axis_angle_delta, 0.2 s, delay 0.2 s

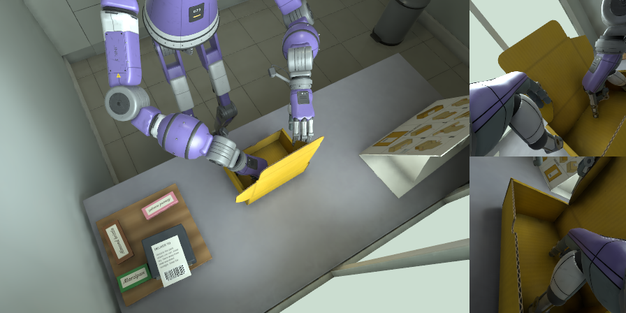R 534 -53 15, 0 0 -100, 53 85 0, 63, tips 16 -6 124, 16 99 126, 6 44 74, -10 40 66. L 517 92 140, 36 -17 -92, -83 39 -40, 62, tips 15 -8 124, 22 -85 126, 4 -85 125, -13 -86 122. Base. Camera 806 -300 935, -35 22 -91, 48 88 3

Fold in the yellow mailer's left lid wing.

right position: -0.3 -0.1 -1.2; rotation: 0.56 0.51 0.65 0.1; gripper: 3.3; thumb: 0.0 2.1 0.2; index: 0.0 -1.8 0.2; middle: 0.0 0.0 -0.5; ring: 0.0 0.0 -0.5
left position: -3.6 0.9 0.1; rotation: 0.39 0.75 -0.53 4.0; gripper: 6.3; thumb: 0.0 0.0 0.0; index: -0.1 -0.1 -0.1; middle: 0.0 0.0 0.0; ring: 0.0 0.1 0.0
base: 0.0 0.0 0.0
